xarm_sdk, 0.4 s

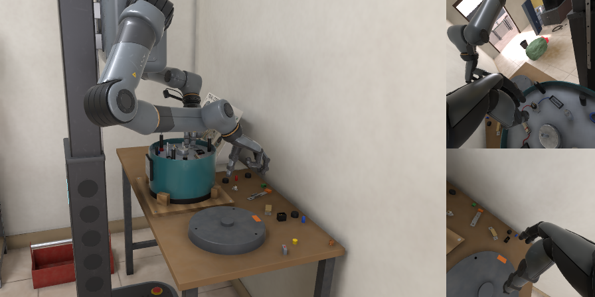R 346 -246 204, 0 0 -100, 100 -2 0, 93, tips 17 -9 123, 28 99 125, 6 102 125, -13 40 67. L 240 11 225, 1 0 -100, 18 98 0, 17, tips 17 -30 123, 25 -64 124, 6 -63 124, -13 -40 66. Base. Camera -178 -1300 682, 37 87 -33, 93 -37 5
right.set_servo_cartesian([345.8, -245.8, 204.2, 179.8, -0.3, 89.0])
right.set_gripper_position(823)
right.move_thumb(16.7, -9.0, 123.0)
right.move_index(28.4, 99.3, 125.1)
right.move_middle(5.6, 101.8, 124.5)
right.move_ring(-13.1, 39.9, 66.6)
left.set_servo_cartesian([240.0, 11.1, 224.7, 179.9, 0.3, 169.9])
left.set_gripper_position(151)
left.move_thumb(16.9, -30.0, 123.2)
left.move_index(25.0, -63.7, 124.2)
left.move_middle(5.6, -63.4, 124.2)
left.move_ring(-13.1, -40.0, 66.4)
base.move(0.0, 0.0, 0.0)

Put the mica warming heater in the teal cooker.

right.set_servo_cartesian([404.7, -233.8, 200.4, 179.7, 0.0, 84.1])
right.set_gripper_position(510)
right.move_thumb(16.8, 9.3, 123.9)
right.move_index(26.6, 79.9, 124.9)
right.move_middle(5.6, 81.6, 124.5)
right.move_ring(-13.2, 39.9, 66.1)
left.set_servo_cartesian([306.1, 63.2, 247.1, 179.9, 0.4, 174.3])
left.set_gripper_position(152)
left.move_thumb(17.0, -29.9, 123.2)
left.move_index(24.8, -63.6, 124.2)
left.move_middle(5.6, -63.5, 124.1)
left.move_ring(-13.2, -40.0, 66.5)
base.move(0.1, 0.0, 0.0)
